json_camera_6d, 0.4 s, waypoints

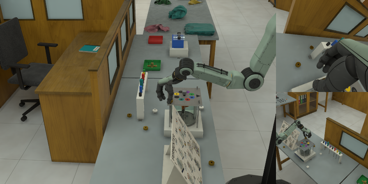R 151 39 1793, 3 87 49, -62 -37 69, 31, tips 21 32 149, 31 81 150, 8 81 150, -13 49 79. Base. Camera 1151, -3 -87 -49
{"arm": {"position": [0.151, 0.039, 1.793], "rotation": [-0.782, 0.322, -0.534, -0.623, -0.367, 0.691], "gripper": 0.031, "thumb": [0.021, 0.032, 0.149], "index": [0.031, 0.081, 0.150], "middle": [0.008, 0.081, 0.150], "ring": [-0.013, 0.049, 0.079]}, "base": [0.000, 0.000, 0.000]}

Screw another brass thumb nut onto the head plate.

{"arm": {"position": [0.165, 0.014, 1.766], "rotation": [-0.798, 0.312, -0.516, -0.603, -0.376, 0.704], "gripper": 0.041, "thumb": [0.019, 0.025, 0.149], "index": [0.031, 0.086, 0.150], "middle": [0.008, 0.086, 0.150], "ring": [-0.013, 0.049, 0.079]}, "base": [0.000, 0.000, 0.000]}
